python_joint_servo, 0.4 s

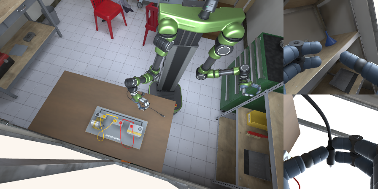R joints 42 4 128 44 -103 -76, 510 -319 1065, 71 69 -12, -18 34 92, 5, tips 0 -12 127, 12 10 130, -12 11 131. L joints 78 -7 133 82 -98 11, 376 531 1123, 92 37 12, 38 -81 -45, 24, tips 0 21 129, 12 -20 131, -12 -20 131. Torso joints 589. Base. Camera 871 -388 2095, -42 2 -91, -3 100 4
right.servo_j([0.728, 0.065, 2.227, 0.764, -1.803, -1.324])
right.gripper.move(0.005)
right.move_thumb(0.000, -0.012, 0.127)
right.move_index(0.012, 0.010, 0.130)
right.move_middle(-0.012, 0.011, 0.131)
left.servo_j([1.357, -0.116, 2.329, 1.430, -1.713, 0.191])
left.gripper.move(0.024)
left.move_thumb(0.000, 0.021, 0.129)
left.move_index(0.012, -0.020, 0.131)
left.move_middle(-0.012, -0.020, 0.131)
torso.move(0.589)
base.move(0.000, 0.000, 0.000)

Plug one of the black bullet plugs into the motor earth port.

right.servo_j([0.939, 0.152, 2.024, 1.007, -1.790, -1.019])
right.gripper.move(0.000)
right.move_thumb(0.000, -0.002, 0.121)
right.move_index(0.012, 0.001, 0.125)
right.move_middle(-0.012, 0.002, 0.125)
